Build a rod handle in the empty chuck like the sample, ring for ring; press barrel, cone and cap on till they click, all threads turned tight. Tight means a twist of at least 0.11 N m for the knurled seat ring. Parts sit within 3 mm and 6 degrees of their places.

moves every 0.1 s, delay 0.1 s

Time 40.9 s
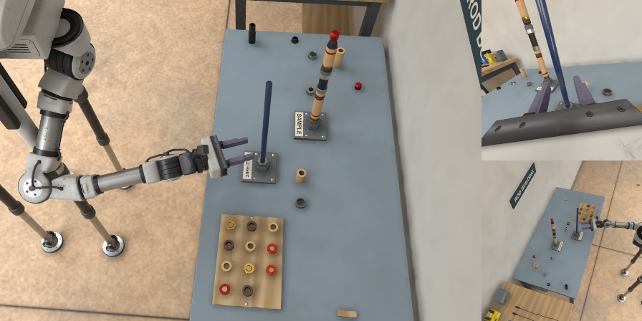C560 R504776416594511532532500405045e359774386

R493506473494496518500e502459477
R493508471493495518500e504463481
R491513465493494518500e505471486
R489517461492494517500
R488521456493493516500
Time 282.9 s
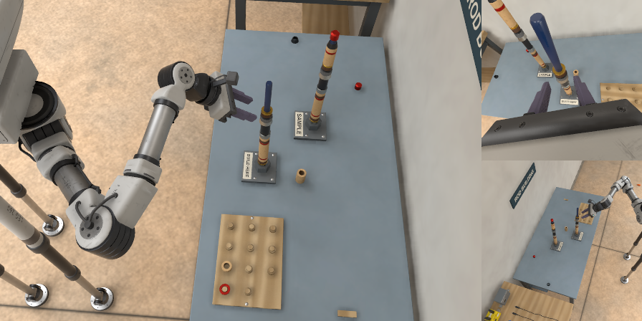C560 R506738416571568518524500403045e428715325

R514534481500481500500
R514535481500480500500
R515536482500480500500
R519538484500480500500
R523541487499480500500
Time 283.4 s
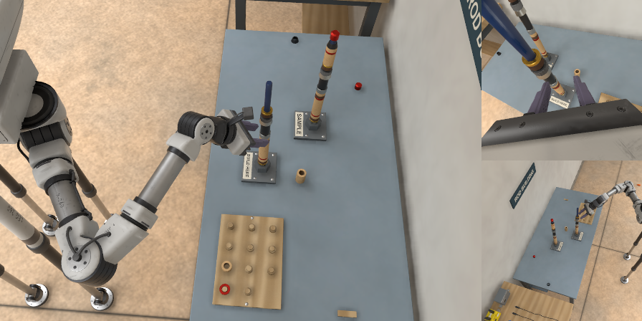C560 R514756407561568541555501417045e418734319

R528543492499482499500
R532544498500484499500
R535543504500487500500
R537541509499489500500
R538539513499491499500
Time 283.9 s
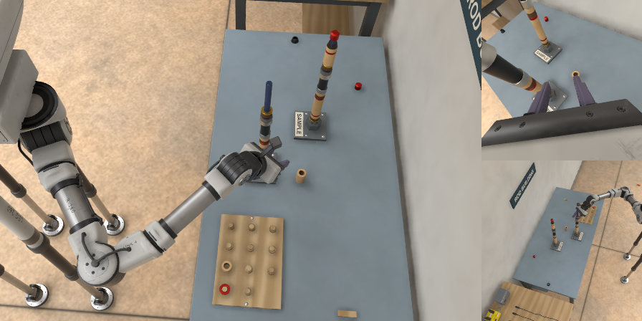C560 R528775406549568555574501433045e427747326

R538538515500493499500
R534539513500495500500
R527537511499496500500
R517531507499497500500
R508521503
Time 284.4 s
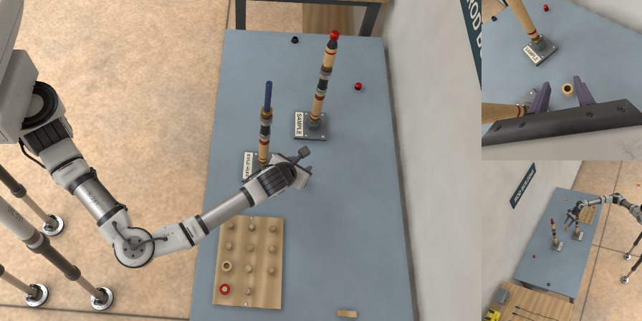C560 R544795413542568560581501442045e439756338

R502511500
hold
R500500500
hold
hold
R499505500
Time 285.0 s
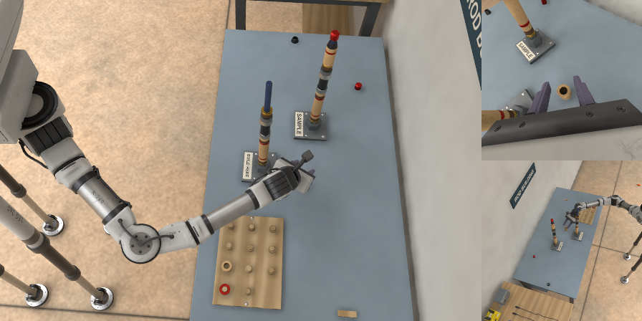C560 R545799413542568560582500442045e439757339

R498510499
R498515499
R499516499
R499516500
R500514500
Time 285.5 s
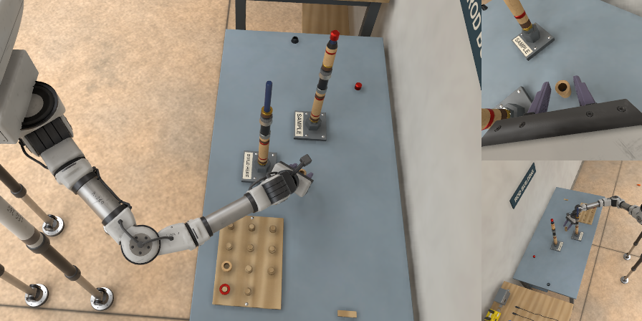C560 R544806413542568560582500443045e438761340

R500508500
R500503500
hold
R500500500500500499480
hold
hold
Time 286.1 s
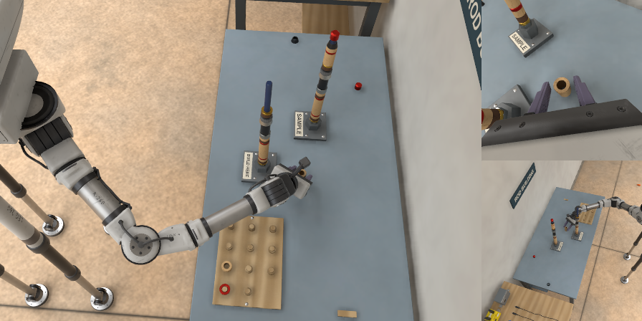C560 R544808413542568560582500442045e438762340

hold
hold
hold
hold
hold
hold
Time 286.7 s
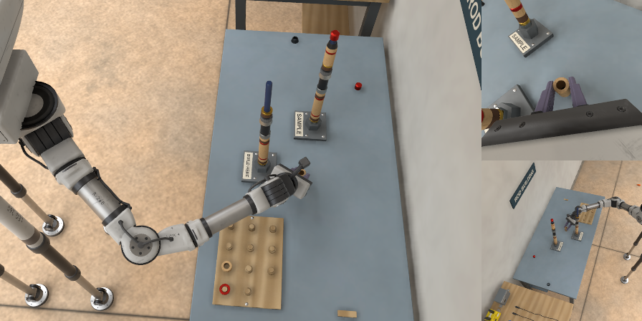C560 R544808413542568560582500443028e438762340

R500500500500500500496
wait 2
R500493500
R500485500
R499473499
R497465499
R491455498500498500500
R484450496500497501500
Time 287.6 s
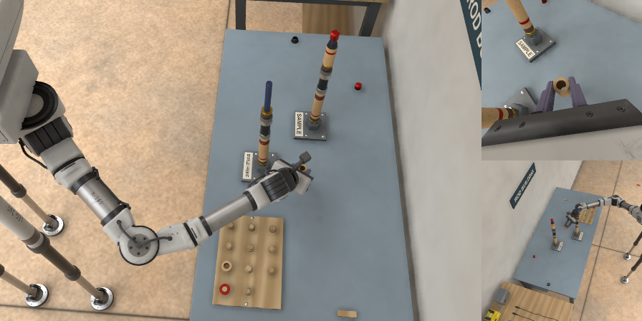C560 R543794412542568560582500443028e438755337

R479447495500496500500
R478447494500495500500
R478447495501495500500
R478447494501495501500
R477448495500495500500
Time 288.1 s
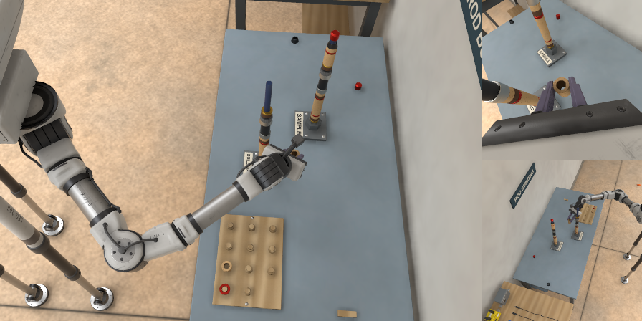C560 R533770410538568563586500448028e433743329

R478447495500495500500
R479447495500495500500
R480447495500494501500
R480447496500493500500
R481446496500493500500
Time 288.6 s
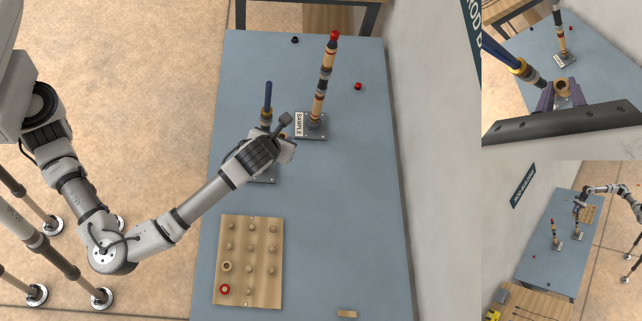C560 R522740407531568566590500457028e430730326

R482446496500493500500
R483445497500492500500
R484445498500492500500
R485446498500492500500
R488452501500493500500
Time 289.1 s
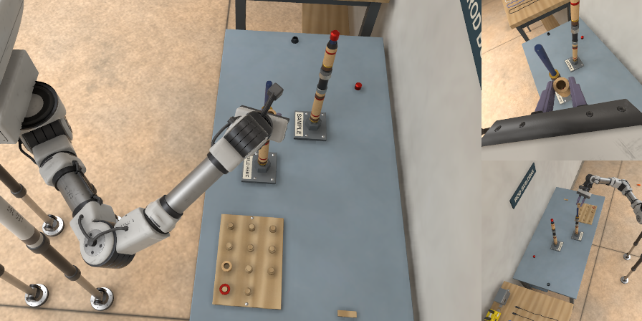C560 R513713405523568569595500469028e431717327

R491460506501494500500
R497473512
R501484513
R502493509
R501497504500500500500
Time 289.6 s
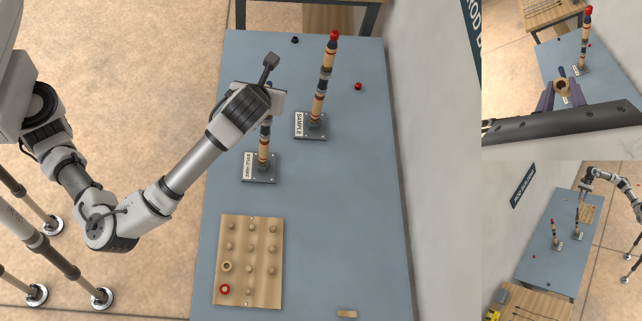C560 R512700409519568571597500475028e435710331

R500500500
hold
hold
hold
R502500507
R504500515
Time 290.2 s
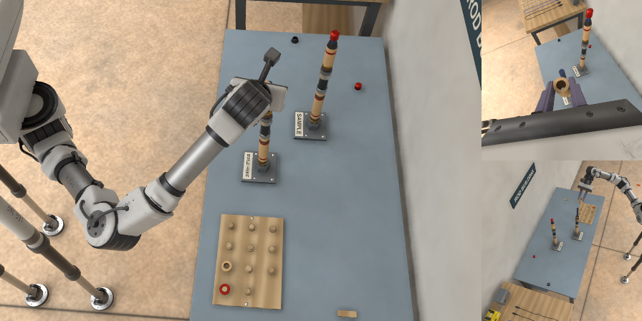C560 R512700411519568571597500475028e435709332

R505500523
R505501525
R505501523
R505501519
R503503511
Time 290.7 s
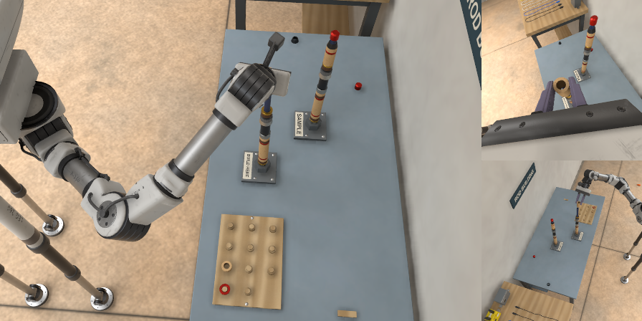C560 R515701422519568571597500475028e440708337

R501505504
R500507500
R500508499
R500513500
R500519500
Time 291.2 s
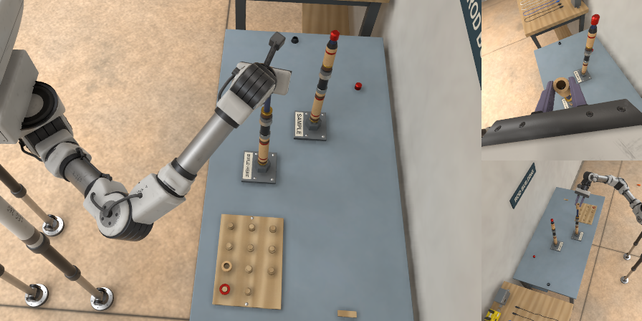C560 R515704422519568571597500474028e440710336

R500531500
R501540500
R501544501
R501542501
R501532501
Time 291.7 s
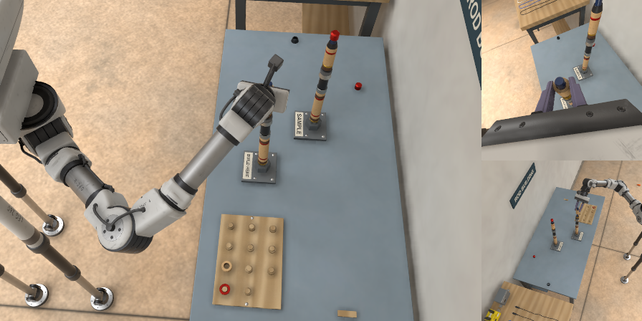C560 R515723422519568571597500475028e439721332

R501522500500500500516
R500511500
hold
hold
hold
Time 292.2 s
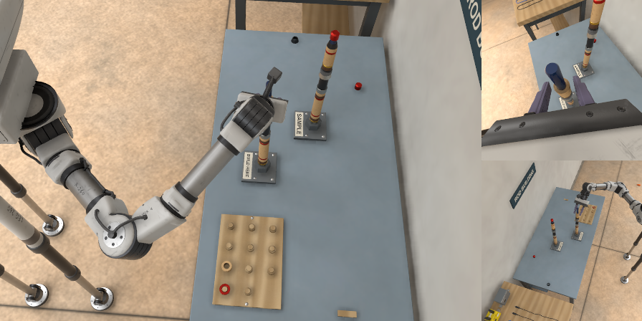C560 R515729423519568571597500475044e438724332

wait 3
R499497493
R497493485
R494489474
R493488469500501500500
R496492472500504500500
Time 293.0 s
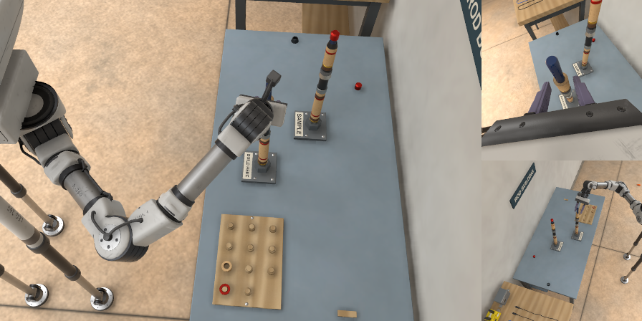C560 R513726416519568571597500474044e434724328

R500498480500508500500
R505505487500513500500
R508510489500517500500
R510512489500520501500
R510512489500521500500
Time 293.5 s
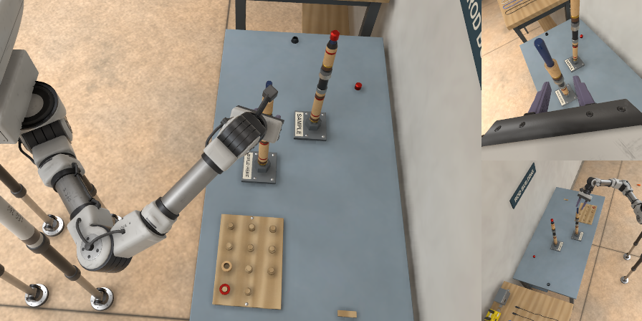C560 R515727407533568566590500456044e426723323

R510512489500521500500
R510512489500520500500
R510512489500520500500
R510512489500520500500
R509512489500521500500
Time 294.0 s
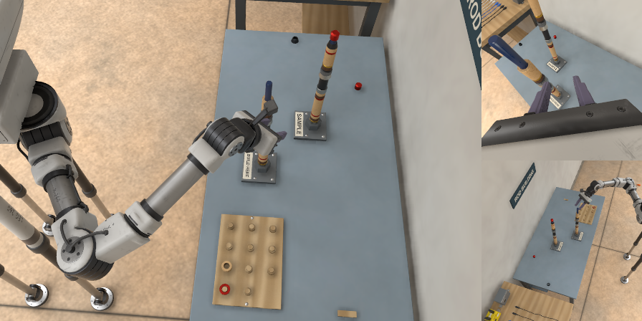C560 R520734401555568548566500424044e419717320

R509512488500521500500
R507514487500521500500
R506515485501520500500
R504516483500520500500
R502516482500521500500
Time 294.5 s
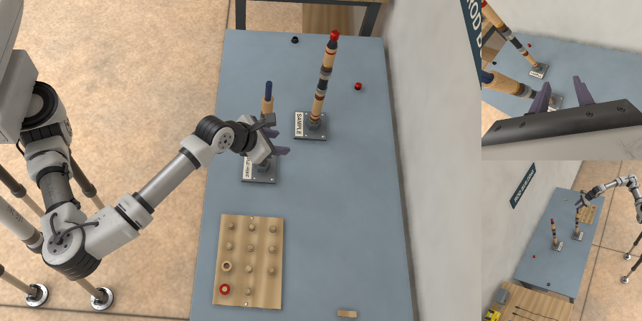C560 R524741393569568526535500406044e416710320

R500517481500521500500
R498519479501521500500
R497520477501521501500
R495521476500521501500
R492522474500520500500
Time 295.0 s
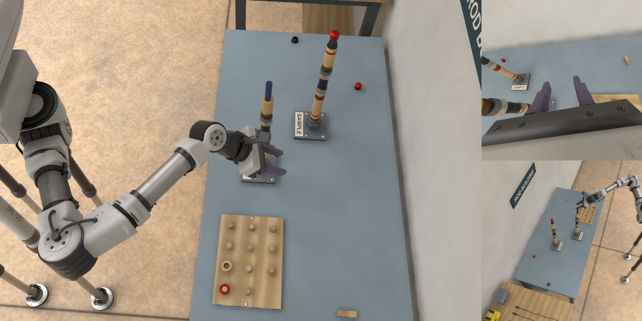C560 R522750382573568499499500400044e416709320

R490524472500520500500
R487526469500521500500
R486526468500521500500
R483527466500521501500
R481529464500521501500
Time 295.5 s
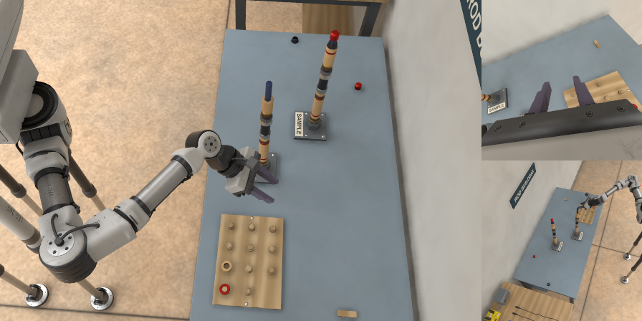C560 R517761369570568476468500405044e414715318

R478530463500521500500
R476531461500521500500
R475532459500521500500e486513493
R474533458500521501500
R473533458500521501500
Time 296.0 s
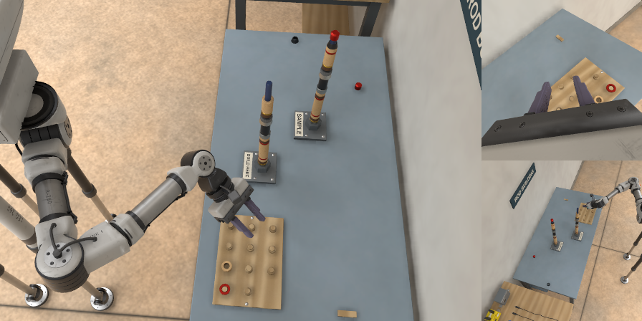C560 R503778348555568451433500426044e408722315

R473532459500521500500
R473532459500521500500
R474533460500520500500
R477534464500518501500
R481534470500515500500
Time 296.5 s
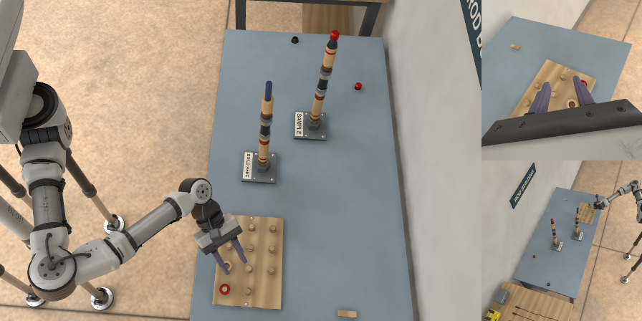C560 R491793330537568437413501450044e401732313

R488529482500509500500
R494522492500504500500
R498512498
R500504500
hold
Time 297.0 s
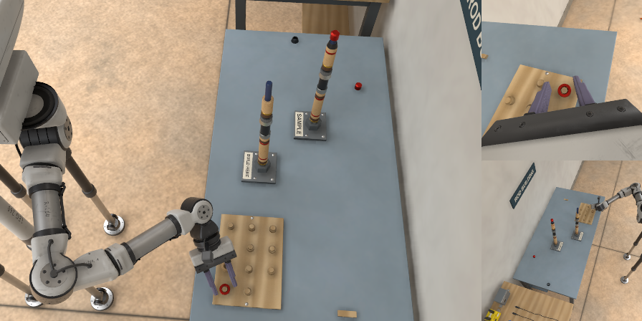C560 R487804323529568433408500460044e399738313

hold
hold
R500506500e501499500
R500511501
R500514501
R500514501
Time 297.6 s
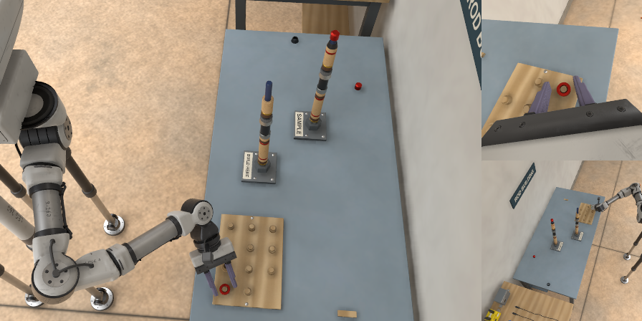C560 R487807324529568433408500460044e400739313

R499509500
hold
hold
R500500500500500500482
hold
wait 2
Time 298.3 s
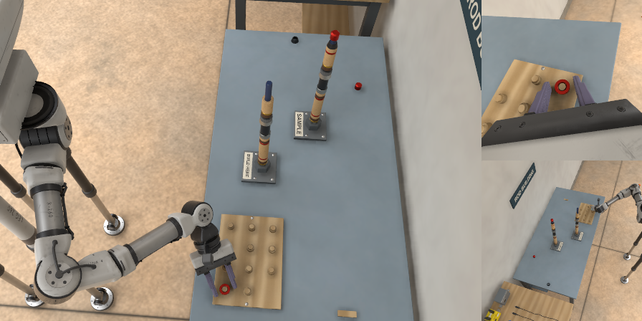C560 R486810324529568433408500460044e400740313

hold
hold
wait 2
R500493500
R500485500
R500475501
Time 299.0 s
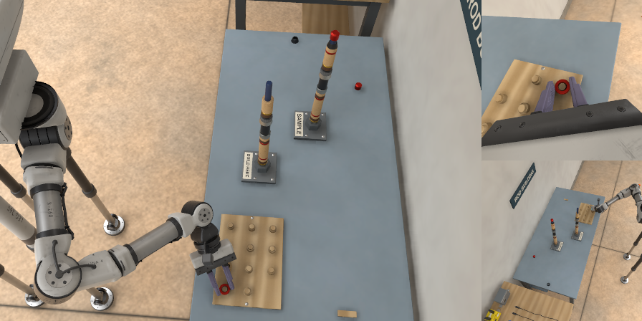C560 R486808324529568433408500460029e400739313

R501469504500499500500
R505463515500496500500
R509461527500493500500
R512460536500491500500
R513461540500490500500
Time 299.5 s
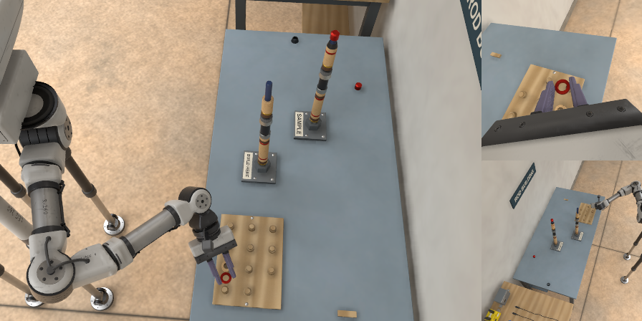C560 R489791331534568435411500454029e402730313

R513462541500489500500
R513463542500489500500e521479507
R513463542500489500500
R513462542500488500500
R512462541500488500500
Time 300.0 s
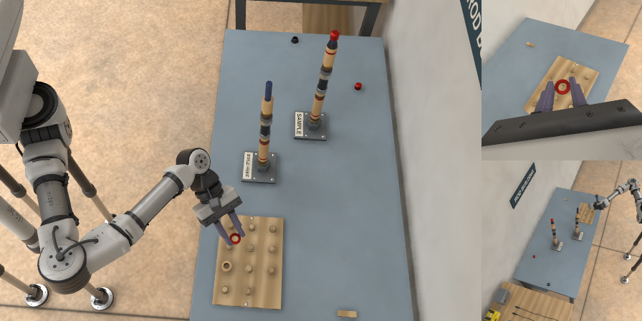C560 R496770354546568444422500437029e413721317

R511462541500488500500
R509462542500487500500
R508462543500486500500
R507462543500486500500
R506461543500486500500
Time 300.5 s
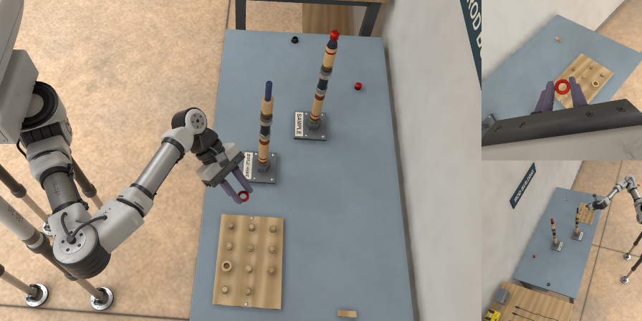C560 R501753372557568454437500422029e423712323

R504461542500485500500
R503461542500484499500
R502461543500484499500
R501462543500484500500
R501462543500483500500
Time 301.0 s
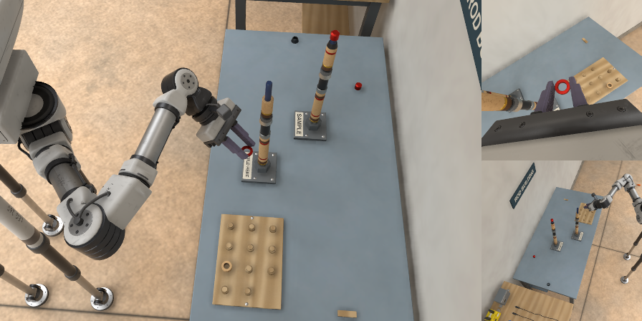C560 R503733394567568470459500409029e430703330

R500461543500483500500
R500461542500483500500
R500462542500483500500
R503466536500485499500
R507471527500489499500
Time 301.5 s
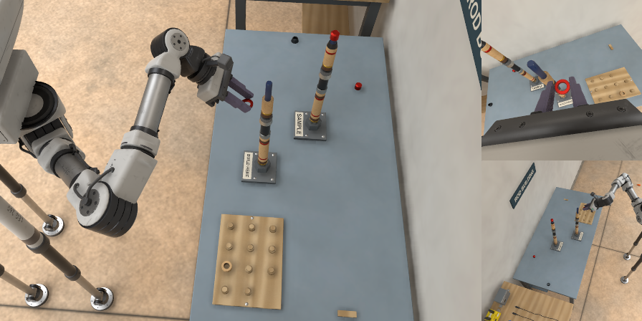C560 R503714415572569491487500401029e436696338

R512479516500494500500
R513487507500497500500
R510494501
hold
hold
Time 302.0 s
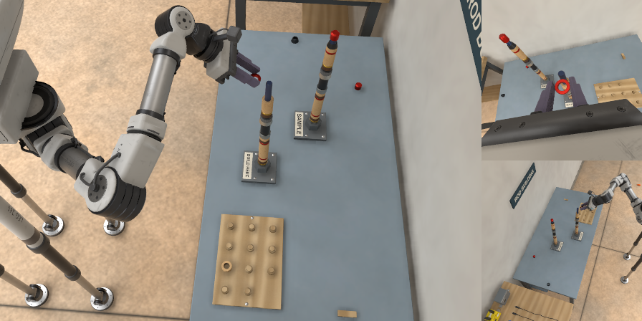C560 R509706420573568497496500400029e439694341

hold
hold
R504500500
R508501500
R514501500
R517501500
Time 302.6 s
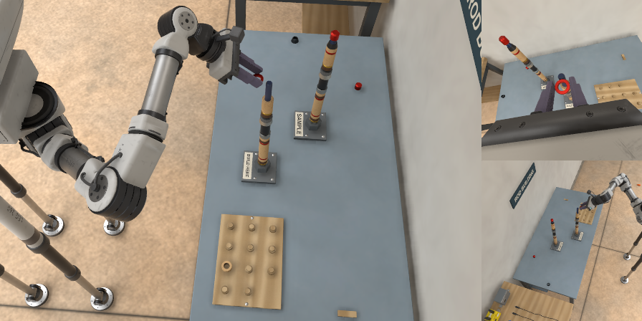C560 R511707420573568497496500400029e440694342

R517500499
R513501499
R507503500
R502506500
R500507500
